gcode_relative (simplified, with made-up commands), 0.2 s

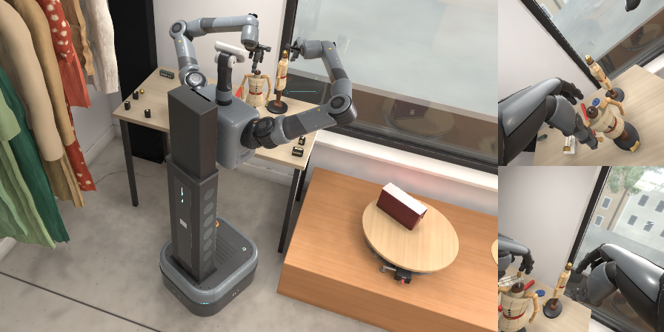R 511 25 472, 14 47 -87, 80 46 38, 18, tips 16 23 123, 26 70 125, 6 44 75, -13 40 67. L 436 175 381, 4 3 -100, -88 -47 -4, 78, tips 17 1 125, 28 -93 125, 6 -93 125, -13 -40 66. Base. Camera -967 -1008 1428, 56 47 -68, 69 -72 8

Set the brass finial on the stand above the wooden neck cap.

T1 G91 G1 X0.0 Y0.0 Z0.0 A0.0 B0.0 C0.0 S17.7
T2 G91 G1 X-5.3 Y40.4 Z-15.2 A1.1 B-2.7 C5.8 S69.6
T2 M100 (index) 0.2 0.2 0.1
T2 M100 (middle) 0.0 -0.2 0.2
